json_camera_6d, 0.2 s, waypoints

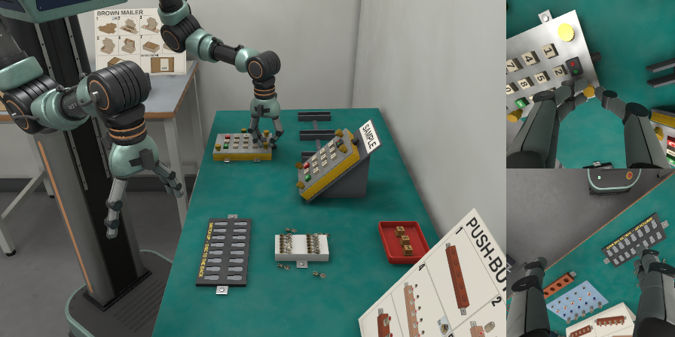R -198 73 790, 4 84 54, 61 -45 66, 126, tips 0 -75 146, 12 74 147, -12 74 147. L 39 -81 1292, 5 84 54, 91 19 -37, 9, tips 0 14 146, 12 -12 146, -12 -12 147. Base. Camera 679, -4 -84 -54
{"right": {"position": [-0.198, 0.073, 0.790], "rotation": [-0.794, -0.299, 0.529, 0.606, -0.447, 0.658], "gripper": 0.126, "thumb": [0.000, -0.075, 0.146], "index": [0.012, 0.074, 0.147], "middle": [-0.012, 0.074, 0.147]}, "left": {"position": [0.039, -0.081, 1.292], "rotation": [0.415, -0.503, 0.758, 0.909, 0.188, -0.372], "gripper": 0.009, "thumb": [0.000, 0.014, 0.146], "index": [0.012, -0.012, 0.146], "middle": [-0.012, -0.012, 0.147]}, "base": [0.000, 0.000, 0.000]}

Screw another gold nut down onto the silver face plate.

{"right": {"position": [-0.198, 0.073, 0.790], "rotation": [-0.794, -0.298, 0.529, 0.606, -0.447, 0.658], "gripper": 0.126, "thumb": [0.000, -0.075, 0.146], "index": [0.012, 0.074, 0.147], "middle": [-0.012, 0.074, 0.147]}, "left": {"position": [0.040, -0.082, 1.292], "rotation": [0.079, -0.538, 0.839, 0.996, 0.005, -0.090], "gripper": 0.014, "thumb": [0.000, 0.017, 0.146], "index": [0.012, -0.015, 0.146], "middle": [-0.012, -0.015, 0.147]}, "base": [0.000, 0.000, 0.000]}
